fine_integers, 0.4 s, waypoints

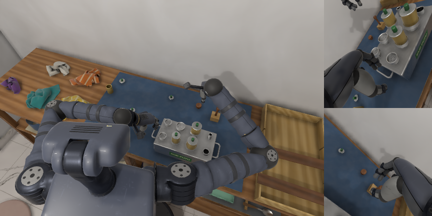R 511 -370 269, 0 0 -100, 99 -17 0, 25, tips 14 27 124, 24 67 125, 7 66 125, -10 41 66, -22 39 59. L 377 -103 184, 0 0 -100, -58 81 0, 46, tips 15 -16 124, 24 -77 125, 6 -77 126, -10 -40 62, -22 -40 56. Base. Camera -105 -173 1029, 59 1 -81, 0 -100 -1
51098,-37034,26899,24006,20206,-3,2452,1443,2710,12449,2380,6676,12547,671,6647,12507,-984,4073,6636,-2156,3943,5900,37715,-10291,18402,-9611,29906,-78,4564,1487,-1641,12449,2373,-7676,12524,633,-7734,12554,-980,-4016,6166,-2156,-3974,5606,0,0,0

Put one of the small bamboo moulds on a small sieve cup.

51087,-36995,26914,24001,20198,-18,2461,1451,2703,12451,2372,6708,12536,674,6651,12508,-984,4072,6645,-2167,3930,5847,39754,2145,14277,-6829,30683,-74,4599,1498,-1611,12450,2386,-7657,12521,629,-7794,12548,-977,-4001,6591,-2111,-3929,5899,0,0,1
